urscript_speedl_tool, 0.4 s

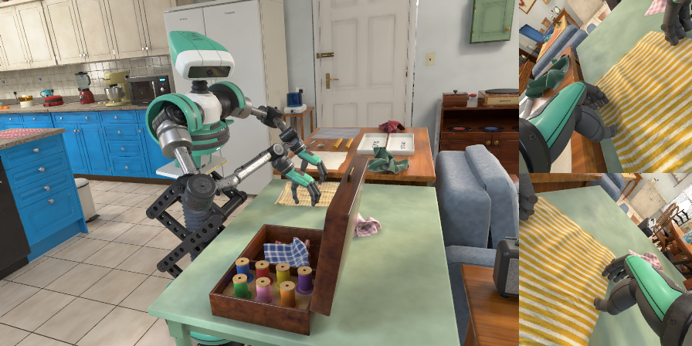R 127 549 1261, 1 100 -1, 96 -1 -26, 48, tips 15 15 124, 21 78 125, 4 79 125, -12 79 122, -28 81 110. L 183 544 1460, 0 100 1, -92 0 40, 48, tips 15 -15 124, 21 -79 125, 4 -79 125, -12 -79 121, -27 -81 109. Base. Camera 564, -3 32 95, 100 9 0

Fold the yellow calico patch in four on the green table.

speedl(in_tool([-0.002, -0.001, 0.002, 0.00, 0.00, 0.00]), a=5) # right
rq_move(125) # right
set_thumb([0.000, 0.000, 0.000]) # right
set_index([0.000, 0.000, 0.000]) # right
set_middle([0.000, 0.000, 0.000]) # right
set_ring([0.000, 0.000, 0.000]) # right
set_little([0.000, 0.000, 0.000]) # right
speedl(in_tool([-0.001, -0.002, 0.006, 0.00, 0.00, 0.00]), a=5) # left
rq_move(125) # left
set_thumb([0.000, 0.000, 0.000]) # left
set_index([0.000, 0.000, 0.000]) # left
set_middle([0.000, 0.000, 0.000]) # left
set_ring([0.000, 0.000, 0.000]) # left
set_little([0.000, 0.000, 0.000]) # left
set_base([0.000, 0.000, 0.000])
